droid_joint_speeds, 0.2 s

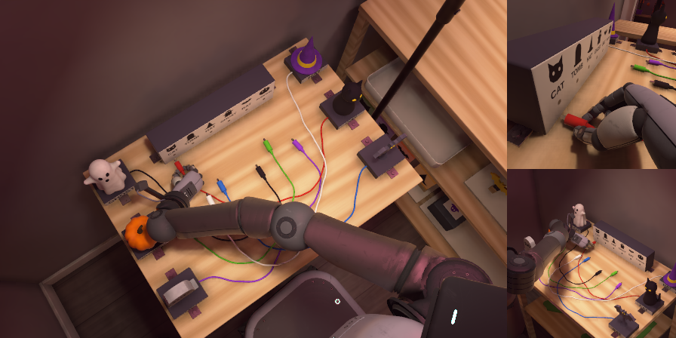R joints 73 -17 61 34 51 87 -2, 613 26 14, 66 -8 -75, -12 -99 0, 2, tips 14 29 104, 13 49 105, 5 37 55, -9 35 49. Torso joints 762. Base. Camera 270 95 1064, 21 -19 -96, -63 -77 1

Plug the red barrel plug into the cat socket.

[0.25, 0.27, 0.05, 0.67, 0.04, 0.22, 0.18, 1.00, 0.000, 0.000, 0.000, -0.001, 0.005, 0.004, 0.000, 0.003, -0.006, 0.000, 0.004, -0.007, 0.000, 0.000, 0.000, 0.00]
